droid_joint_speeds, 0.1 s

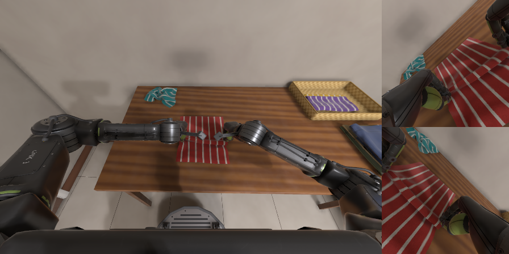R joints 36 46 -56 119 25 -76 55, 452 -169 805, 1 -1 -100, 99 11 1, 0, tips 15 45 123, 22 51 126, 5 49 125, -13 47 122, -28 49 109. L joints 69 29 -96 112 29 -76 85, 456 37 807, 1 0 -100, -99 14 -1, 0, tips 14 -38 124, 20 -45 124, 3 -49 125, -13 -47 121, -28 -49 109. Torso joints 392. Base. Head 0 52. Camera 97 -1 1354, 62 0 -79, 0 -100 0

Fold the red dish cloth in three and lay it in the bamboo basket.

[0.00, 0.00, 0.00, 0.01, 0.01, -0.01, 0.00, 1.00, 0.000, 0.000, 0.000, 0.000, 0.000, 0.000, 0.000, 0.000, 0.000, 0.000, 0.020, 0.000, 0.000, 0.015, 0.000, 0.01, -0.01, 0.01, 0.00, 0.02, -0.01, -0.01, 1.00, 0.000, 0.000, 0.000, 0.000, 0.000, 0.000, 0.000, 0.000, 0.000, 0.000, 0.000, 0.000, 0.000, 0.000, 0.000, 0.000, 0.000, 0.000, 0.00, 0.00, 0.00]
